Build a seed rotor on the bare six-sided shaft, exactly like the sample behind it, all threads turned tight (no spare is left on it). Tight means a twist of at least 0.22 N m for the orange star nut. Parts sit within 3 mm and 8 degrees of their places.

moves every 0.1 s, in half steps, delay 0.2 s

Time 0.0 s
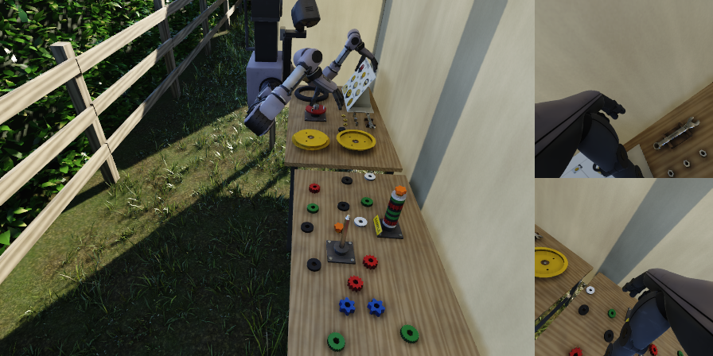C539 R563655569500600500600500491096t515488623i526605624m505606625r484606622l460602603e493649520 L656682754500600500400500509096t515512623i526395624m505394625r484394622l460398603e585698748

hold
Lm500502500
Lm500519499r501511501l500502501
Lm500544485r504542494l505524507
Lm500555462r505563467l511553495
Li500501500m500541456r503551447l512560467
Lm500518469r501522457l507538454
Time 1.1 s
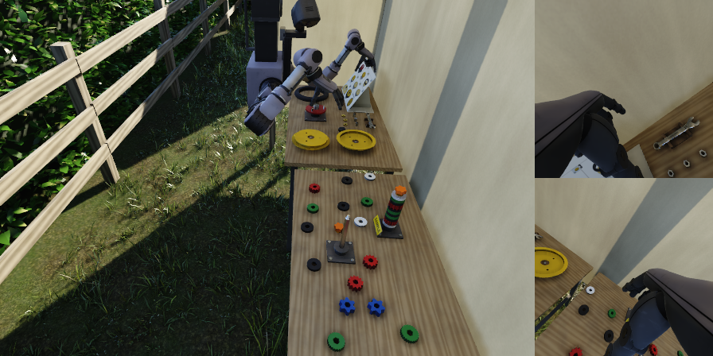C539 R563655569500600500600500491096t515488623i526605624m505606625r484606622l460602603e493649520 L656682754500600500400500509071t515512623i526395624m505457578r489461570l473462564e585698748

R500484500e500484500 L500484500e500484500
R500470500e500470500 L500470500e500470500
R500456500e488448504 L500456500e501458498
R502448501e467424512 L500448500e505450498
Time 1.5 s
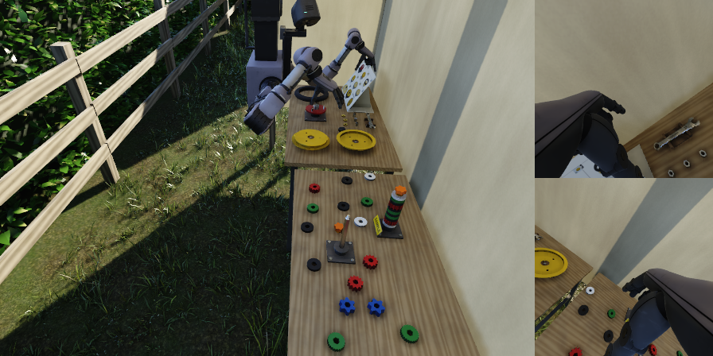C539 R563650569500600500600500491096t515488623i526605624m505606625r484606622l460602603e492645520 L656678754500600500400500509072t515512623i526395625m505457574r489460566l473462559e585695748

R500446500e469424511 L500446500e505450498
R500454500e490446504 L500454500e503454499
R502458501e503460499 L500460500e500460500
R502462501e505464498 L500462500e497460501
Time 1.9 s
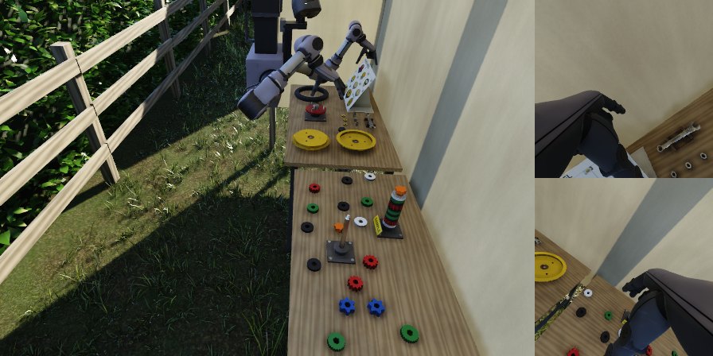C539 R563639569500600500600500491096t515488623i526605624m505606625r484606622l460602603e487631522 L656667754500600500400500509072t515512623i526395625m505457574r489460566l473462559e586685748

R500458500e500458500 L500458500e500458500
R499460502e505466498 L500460500e500460500
R500456500e503458499 L500456500e500456500
R500458500e503460499 L500458500e500458500
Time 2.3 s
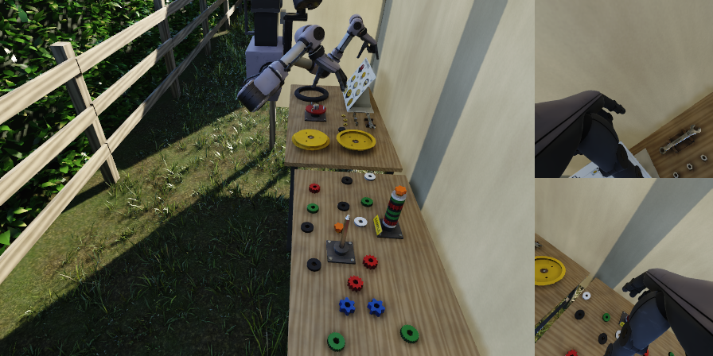C539 R563631569500600500600500491096t515488623i526605624m505606625r484606622l460602603e488623522 L656658754500600500400500509072t515512623i526395625m505457574r489460566l473462559e586676748

R500464500e513472495 L500464500e497462501
R500476500e538502486 L500476500e495472502
hold
hold
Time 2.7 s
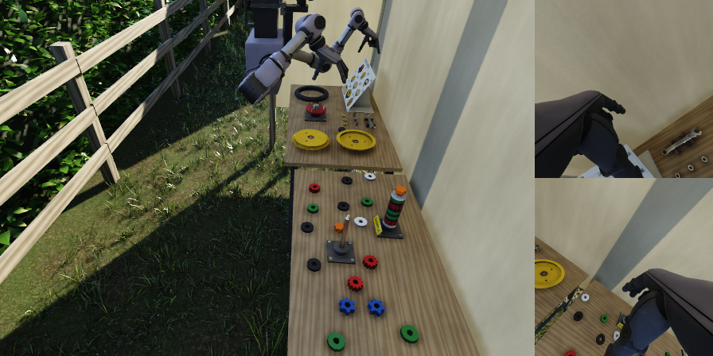C539 R563624569500600500600500491096t515488623i526605624m505606625r484606622l460602603e491618520 L656652754500600500400500509072t515512623i526395625m505457574r489460566l473462559e585668748

hold
hold
hold
B500499500
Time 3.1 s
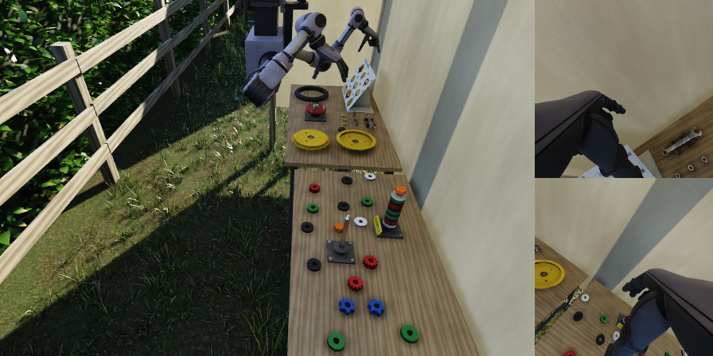C539 R563624569500600500600500491096t515488623i526605624m505606625r484606622l460602603e493619520 L656652754500600500400500509072t515512623i526395625m505457574r489460566l473462559e585668748

B500496497
B501489493
B502482489
B502475485
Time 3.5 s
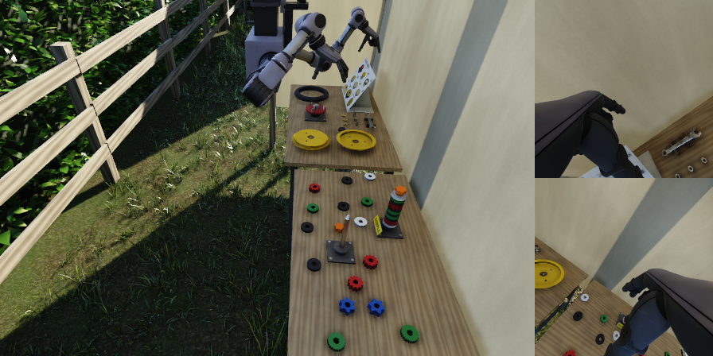C539 R562624566500600500600500490096t515488623i526605624m505606625r484606622l460602603e491619518 L656652751500600500400500510072t515512623i526395625m505457574r489460566l473462559e586668745

B502467480
B503460476
R499498497 B503456473
B503450469
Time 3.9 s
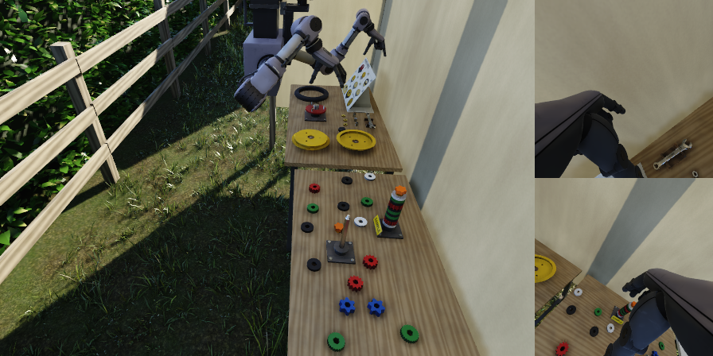C539 R556624547500600500599500484096t515488623i526605624m505606625r484606622l460602603e483619506 L662652725500600500401500516072t515512623i526395625m505457574r489460566l473462559e590668727

B503445466
B504440463
B504435460
B504432458
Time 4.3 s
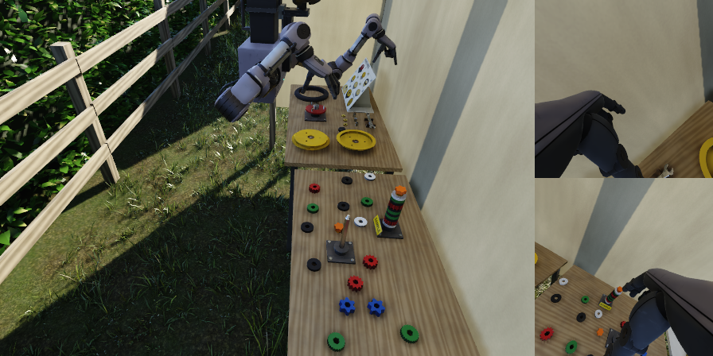C539 R545624522500600500597500475096t515488623i526605624m505606625r484606622l460602603e467619485 L666652690500600500403500525072t515512623i526395625m505457574r489460566l473462559e595668695

B504430458
B504429457
B504426455
B503426454
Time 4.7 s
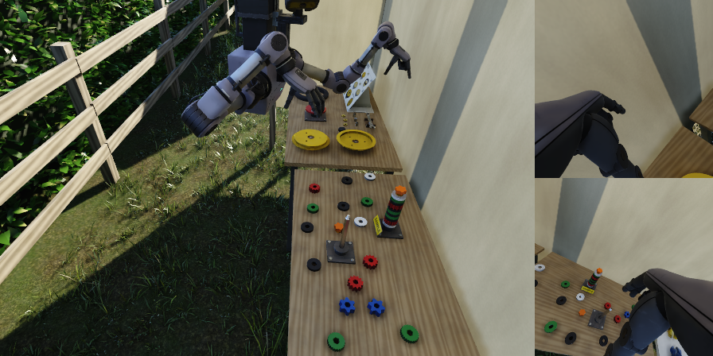C539 R525624488500600500593500463096t515488623i526605624m505606625r484606622l460602603e444619461 L667652639500600500407500537072t515512623i526395625m505457574r489460566l473462559e597668653

B503425453
B504427455
B504428456
B504430457
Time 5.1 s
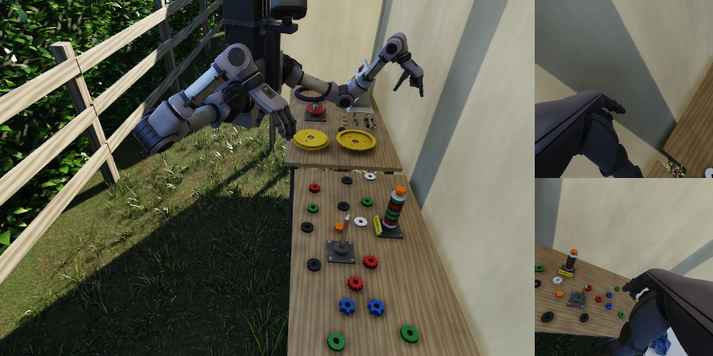C539 R499624454500600500587500451096t515488623i526605624m505606625r484606622l460602603e415619439 L660652585500600500413500549072t515512623i526395625m505457574r489460566l473462559e593668609

B504433459
B504436461
B503440463
B503446466
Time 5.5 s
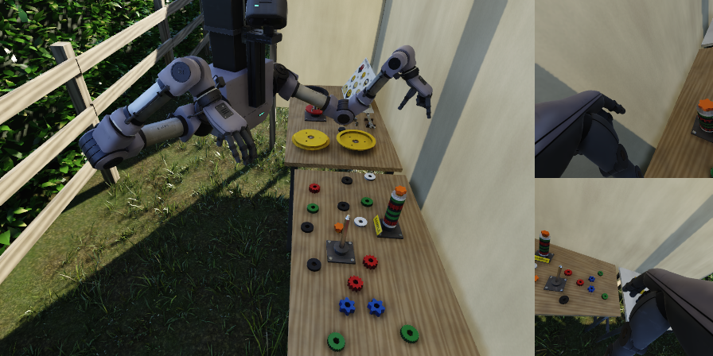C539 R472624427500600500581500441096t515488623i526605624m505606625r484606622l460602603e387619422 L648652536500600500419500559072t515512623i526395625m505457574r489460566l473462559e584668568

B503450469
B503455472
B503462477
B503467480
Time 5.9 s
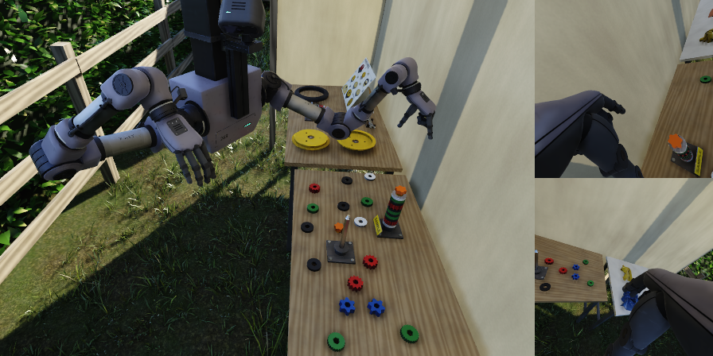C539 R447624407500600500574500433096t515488623i526605624m505606625r484606622l460602603e364619412 L633652498500600500426500567072t515512623i526395625m505457574r489460566l473462559e575668539

B502475485
B502481488
B501488492
hold
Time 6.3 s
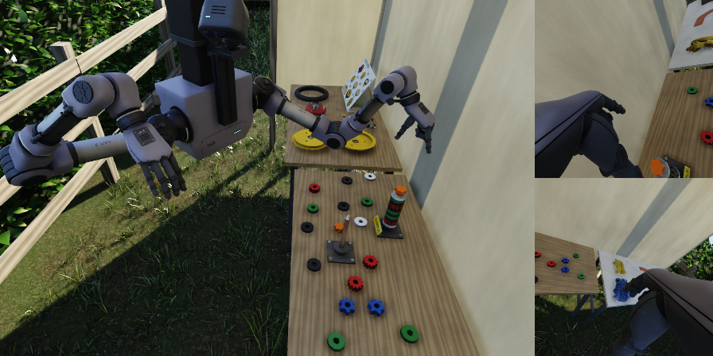C539 R436624399500600500571500430096t515488623i526605624m505606625r484606622l460602603e352619407 L626652483500600500429500570072t515512623i526395625m505457574r489460566l473462559e568668524

hold
hold
hold
hold
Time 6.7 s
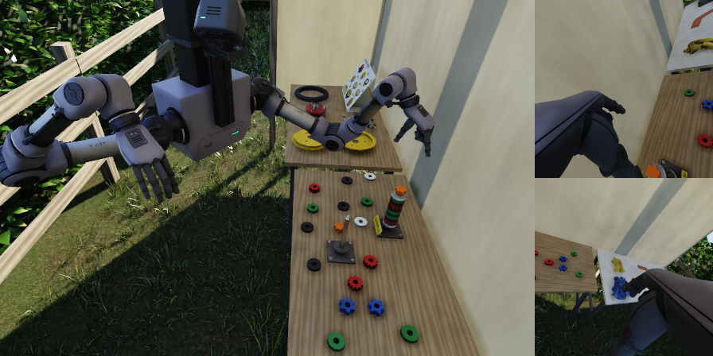C539 R436624399500600500571500429096t515488623i526605624m505606625r484606622l460602603e350619407 L626652482500600500429500570072t515512623i526395625m505457574r489460566l473462559e568668523

hold
hold
L501512510498494501500t500497501i500503501
L502526520499486503500t500493501i499507501
L505544536497476503500t500490501i499510501
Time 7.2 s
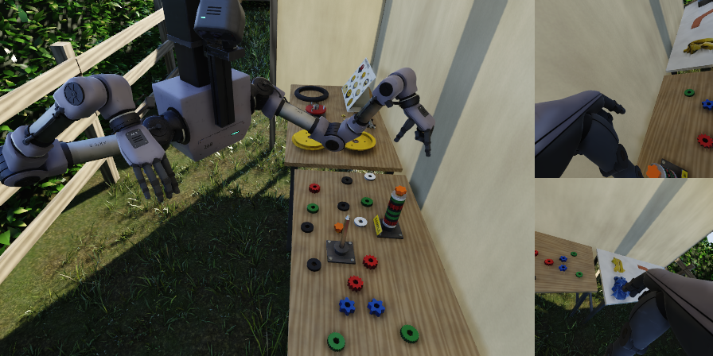C539 R436624399500600500571500429096t515488623i526605624m505606625r484606622l460602603e350619407 L626652482500600500429500570071t515512623i526395625m505457574r489460566l473462559e567669524

L507558550495466504500t500494500i499510500
L508568558494462506500t500495500i500504500
L508570558494462506500t500498500
L508568558493462504500t500487501i499511501m500500499r500500498l500500499
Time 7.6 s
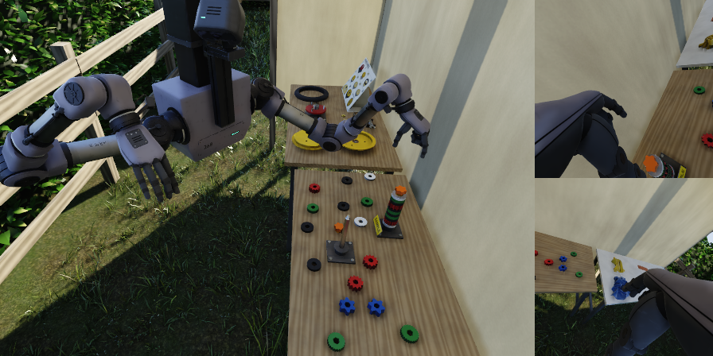C539 R436624399500600500571500429096t515488623i526605624m505606625r484606622l460602603e350619407 L627664492497600496415500552055t515502624i525407626m505457574r489460566l473462559e565677538

L508568560492460502500t500498500i500501500m500500501r500499500l500501500
L508566560492462502500t500493500i500505500m500500499r500500499
L510566560492462502500t500504499i501496499m500500501r500500501l500500501
L510564560492462502500t500503500
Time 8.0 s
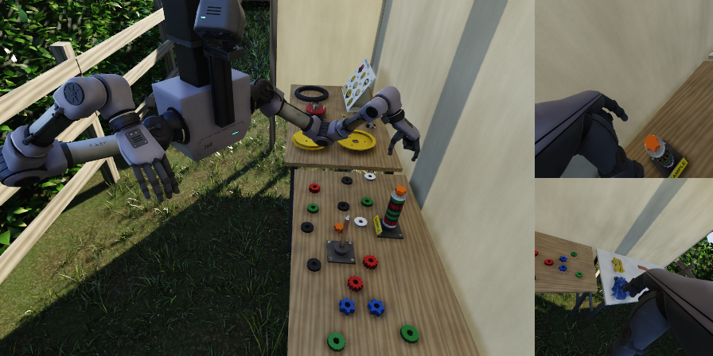C539 R436624399500600500571500429096t515488623i526605624m505606625r484606622l460602603e350619407 L628677502497599491404499529047t515496625i524412626m505457574r489460565l473463559e560682560

L510564560492462502500
L509564562492462502500
L509560562492462500500
L510560564491460499500
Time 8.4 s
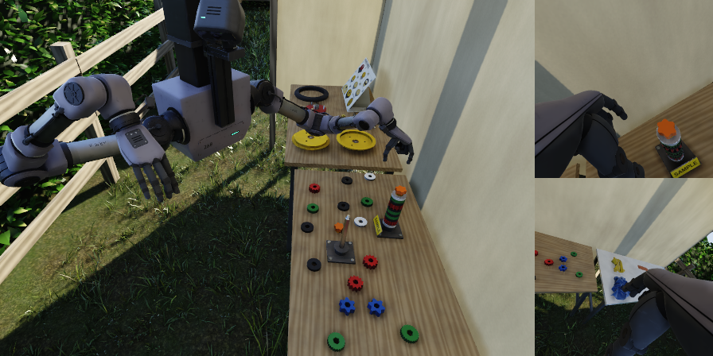C539 R436624399500600500571500429096t515488623i526605624m505606625r484606622l460602603e350619407 L631692517498599484400498499051t515499625i525409626m505457575r489460566l473462560e555679579

L510562564491460499500
L510560564491462499500
L510558564491462499500
L508558567493462498500
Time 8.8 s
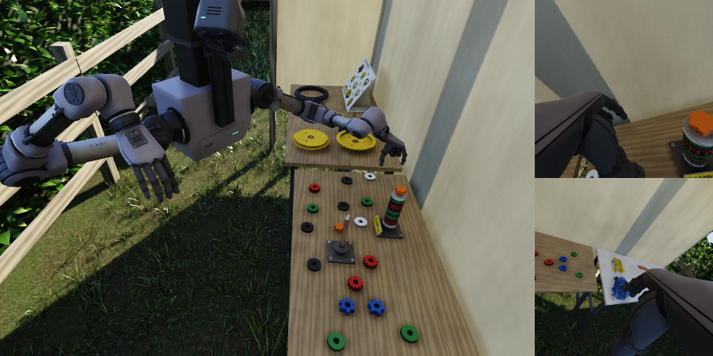C539 R436624399500600500571500429096t515488623i526605624m505606625r484606622l460602603e350619407 L633703528504598479403498474051t515499625i525409626m505457575r489460566l473462560e550671594

L508558565492462496500
L506560565492460496500
L503558564492460496500
L503558564492462496500
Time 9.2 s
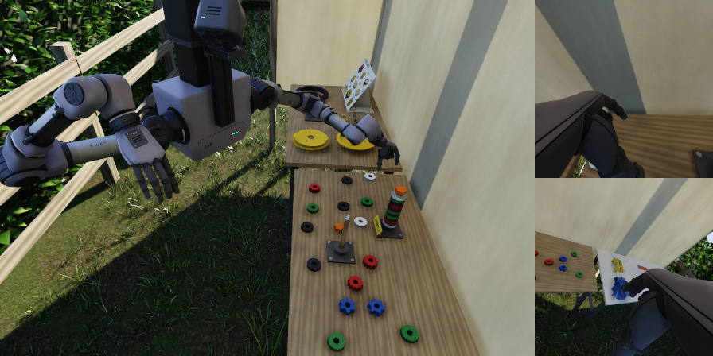C539 R436624399500600500571500429096t515488623i526605624m505606625r484606622l460602603e350619407 L635716542512596475414498448051t515499625i525409626m505457575r489460566l473462560e547667600

L503558564494462495500
L501560565494460495500
L498558561494462494500
L499558563496462493500
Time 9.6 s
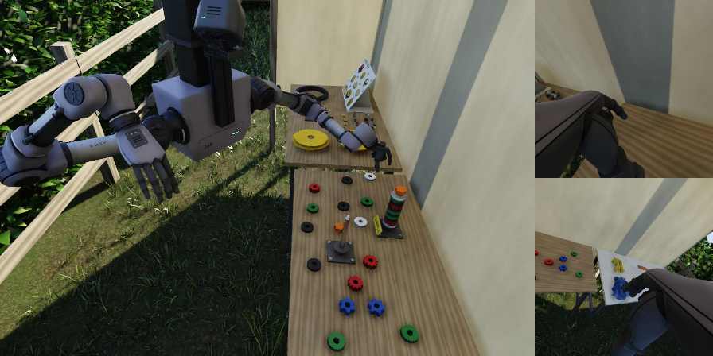C539 R436624399500600500571500429096t515488623i526605624m505606625r484606622l460602603e350619407 L636728556522594475432496426051t515499625i525409626m505457575r489460566l473462560e542674600

L499560565496462493500
L498560559496462493500
L496560560498462492500
L496558560498462492500
